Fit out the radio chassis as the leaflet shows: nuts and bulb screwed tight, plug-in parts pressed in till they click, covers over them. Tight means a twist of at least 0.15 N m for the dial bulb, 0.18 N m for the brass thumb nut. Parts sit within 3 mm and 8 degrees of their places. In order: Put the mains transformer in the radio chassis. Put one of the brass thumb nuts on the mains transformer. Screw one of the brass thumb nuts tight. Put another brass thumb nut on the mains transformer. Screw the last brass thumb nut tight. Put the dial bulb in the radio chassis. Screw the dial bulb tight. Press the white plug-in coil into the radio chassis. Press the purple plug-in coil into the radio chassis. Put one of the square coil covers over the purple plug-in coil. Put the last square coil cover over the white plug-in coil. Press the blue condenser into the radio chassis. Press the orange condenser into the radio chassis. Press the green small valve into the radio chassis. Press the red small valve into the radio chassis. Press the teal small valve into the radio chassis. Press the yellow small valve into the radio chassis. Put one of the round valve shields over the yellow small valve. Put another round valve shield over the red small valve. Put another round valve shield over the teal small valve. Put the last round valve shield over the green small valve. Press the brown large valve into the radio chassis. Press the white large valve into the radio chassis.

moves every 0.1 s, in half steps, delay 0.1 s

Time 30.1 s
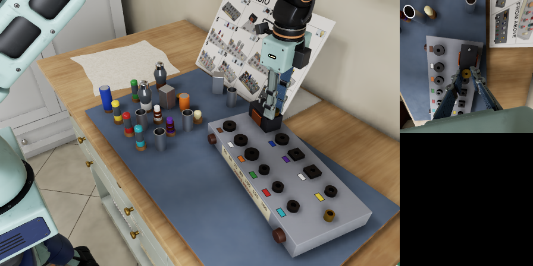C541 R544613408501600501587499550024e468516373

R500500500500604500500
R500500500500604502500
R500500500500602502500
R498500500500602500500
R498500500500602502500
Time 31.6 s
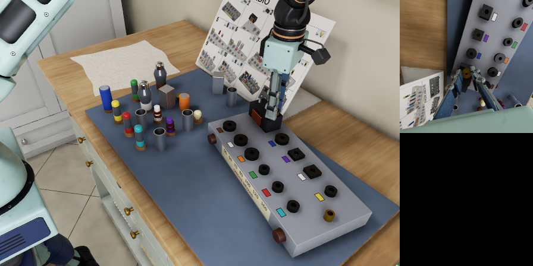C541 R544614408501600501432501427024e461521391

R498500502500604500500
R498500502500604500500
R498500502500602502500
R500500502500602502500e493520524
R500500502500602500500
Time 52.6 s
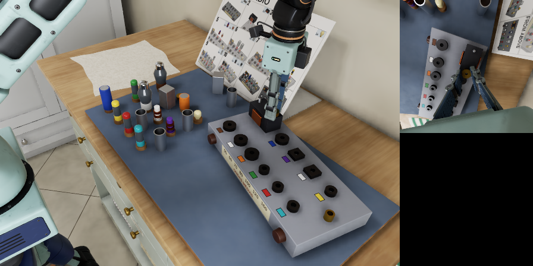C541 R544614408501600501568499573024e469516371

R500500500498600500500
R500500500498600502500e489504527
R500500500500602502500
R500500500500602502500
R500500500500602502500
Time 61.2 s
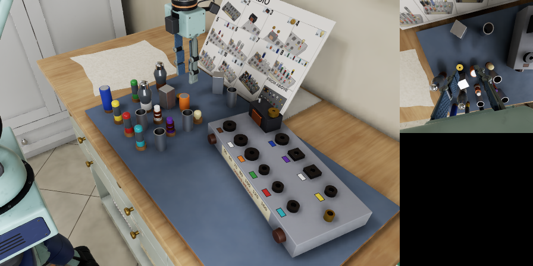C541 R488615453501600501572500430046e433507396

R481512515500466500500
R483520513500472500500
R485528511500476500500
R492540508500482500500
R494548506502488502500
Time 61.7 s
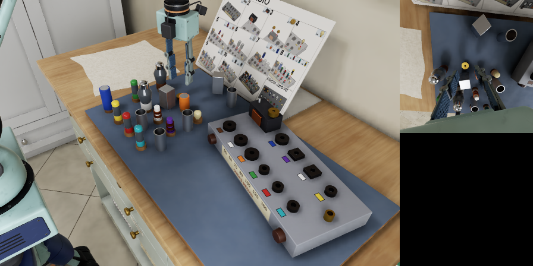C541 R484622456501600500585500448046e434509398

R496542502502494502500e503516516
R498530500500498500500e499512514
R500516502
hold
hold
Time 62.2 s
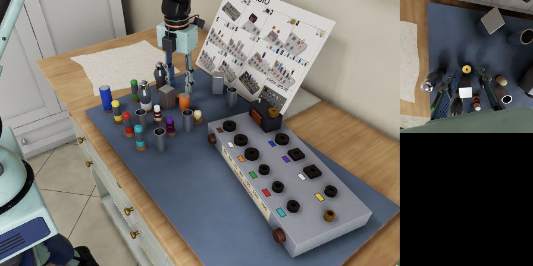C541 R484629457500600501587500450046e435512400

hold
R500508500
R500520500
R500530498
R500530500
R500524500
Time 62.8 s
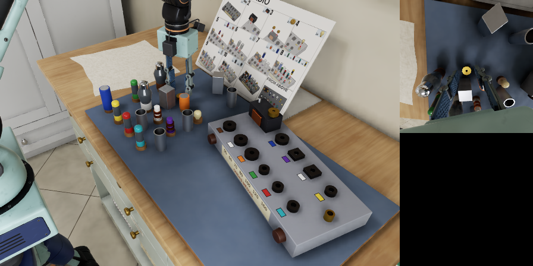C541 R484634456500600501587500450046e437514402

R500516500
hold
hold
R500500500500500500460
R502500500500500500460
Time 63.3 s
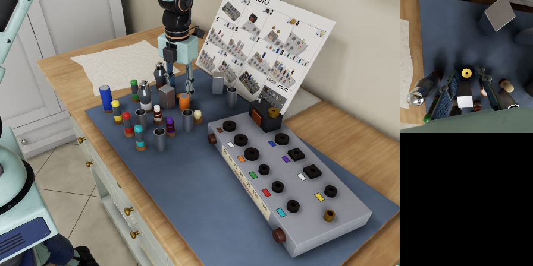C541 R484636457500600501587500450044e437515403

R502500500500500500460
R500500500500500500466
hold
hold
hold
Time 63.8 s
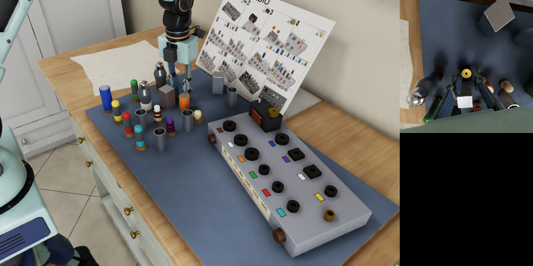C541 R484636457500600501587500450025e437515403

hold
R500480500
R502460498500498500500
R512438493500494500500
R525426483500492500500
R541428474500486500500
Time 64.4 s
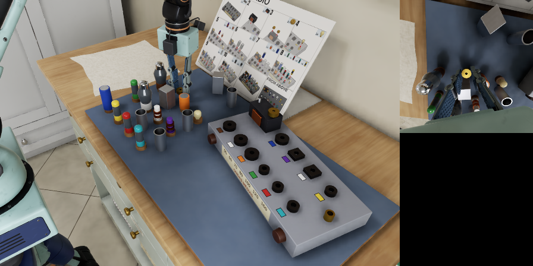C541 R486626456501600501588500453025e436510398

R554440465500480500500
R570458458500474500500
R581470450500468500500
R587476447498466500500
R589476445498468500500
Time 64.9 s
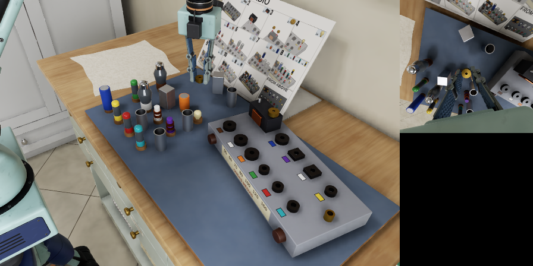C541 R504613444500600501597500475025e445508389

R589476445500468500500
R591476441500466500500
R593476441500464500500
R587480447500468498500
R570492458500474498500
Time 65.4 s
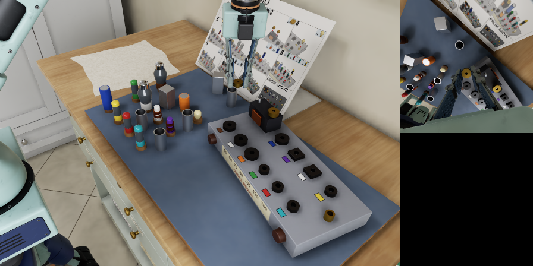C541 R529606428500600501600500507025e459513382

R548508470500482498500e526522495
R525518485500490498500e514514503
R508516496
R500512500
R498508500500500500500
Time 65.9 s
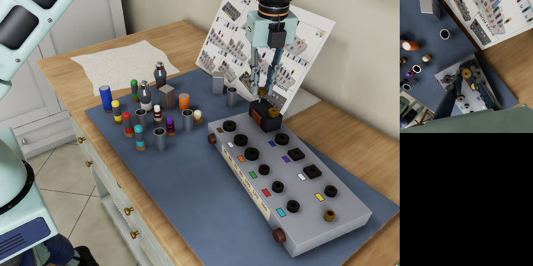C541 R538609422501600501598499519025e463516381

hold
hold
hold
R500502500
R500506500
R500508500
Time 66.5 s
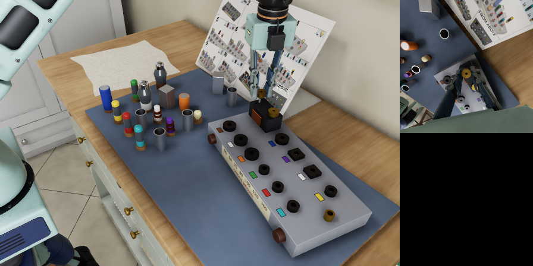C541 R538610422501600501598499519025e463516381

R500506500
R500506500
R500508500
R500512500
R500514500
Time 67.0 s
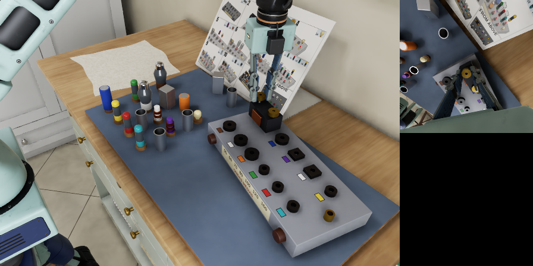C541 R538613422501600501598499519025e464517381

R500510500
hold
hold
R500506500500544500500
R500506500500590500500
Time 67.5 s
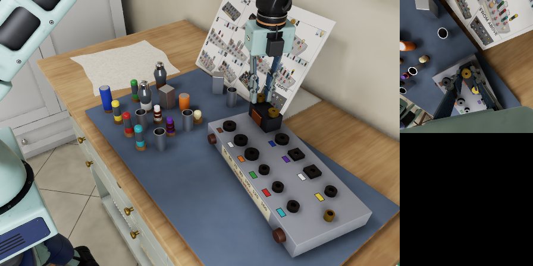C541 R538613422501600501600499507024e463517382

R500506500500608502500
R500506500500606502500
R500506500500606500500
R500506500500608500500
R500504500500608500500
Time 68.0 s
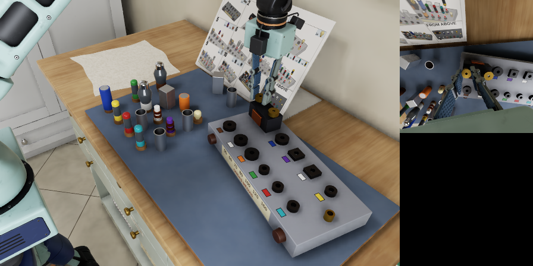C541 R538613422501600501558500419024e461518387

R500504500500606500500
R500504500500610502500e487512527
R500504500500608502500
R498504500500610500500
R498504500500608500500
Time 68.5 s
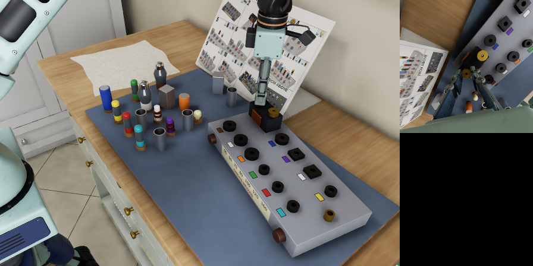C541 R538613422501600501462501407024e457521394

R500504500500606500500
R500504500500606500500
R500504500500608500500
R500502500500608500500
R500502502500610500500e491520526
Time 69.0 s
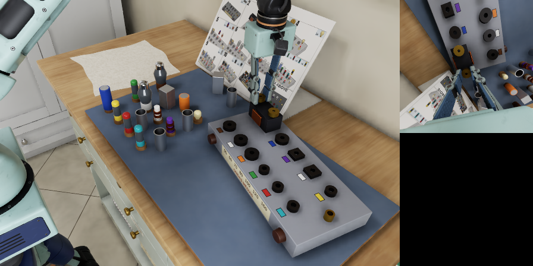C541 R538613422501600501402501482024e455523399

R500502502500608500500
R500502502500606500500
R500502500500606500500
R500500502500606500500
R500500502500598500500
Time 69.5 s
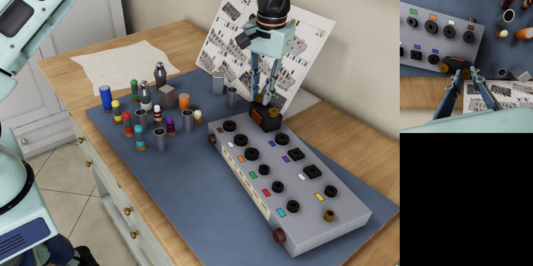C541 R538613422501600500441500580024e453528404

R500500502500562500500
R500500500500522500500
hold
hold
R500500500500500500514
hold
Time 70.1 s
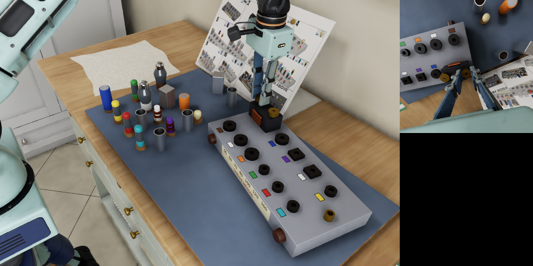C541 R538613422501600500456500590025e452529405

hold
hold
R500500500500492500500
R500500500500454500500e502496496
R500500500500414500500
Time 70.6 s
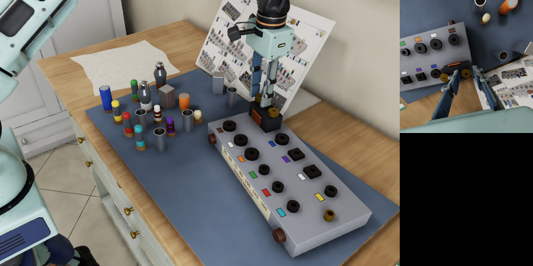C541 R538613422501600501444500583038e452529405

R500500500500396500500
R500500500500392500500
R500500500500390500500
R500498500500394500500e509488484
R500500500500392500500
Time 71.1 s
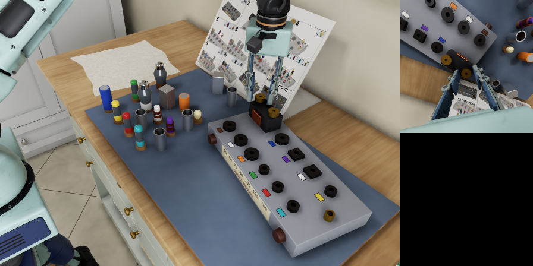C541 R538613422501600501400501507038e454524400

R500500500500392500500
R500500500500394500500
R500500500500394500500
R500500500500392500500
R500500500500390500500
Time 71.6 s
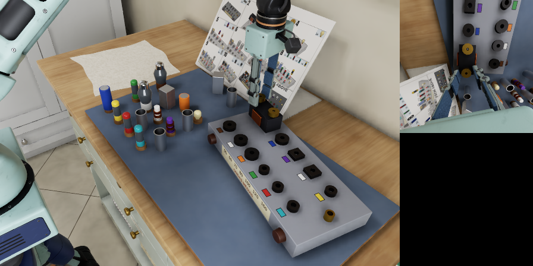C541 R538613422501600501442501418038e457521394

R500500498500394500500
R500498500500392500500e509494484
R500500500500392500500
R500500500500392500500
R500500500500394500500
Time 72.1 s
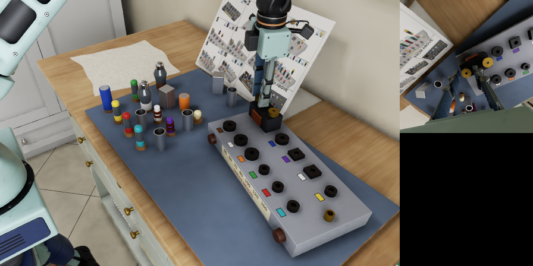C541 R538613422501600501540501408038e460519389

R500498500500394500500
R500500500500392500500
R500500500500392500500
R500500500500392500500
R500500500500394500500
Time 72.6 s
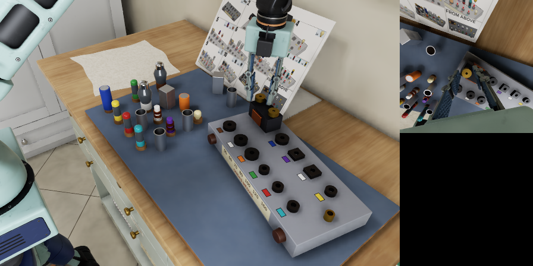C541 R538613422500600501599500485038e463517382

R502500500500392500500
R502500500500392500500e509498484
R500500500500394500500
R498500502500396500500
R500500500500416500500
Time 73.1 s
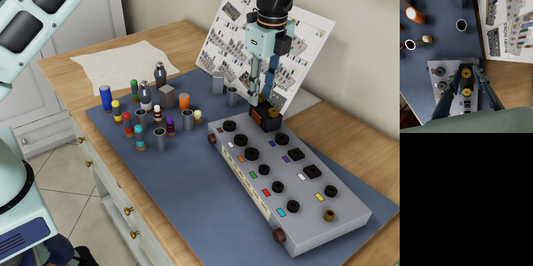C541 R538613422500600501565499576038e466517377

R500500500500440500500
R500500500500470500500
hold
hold
R500500500502500500462
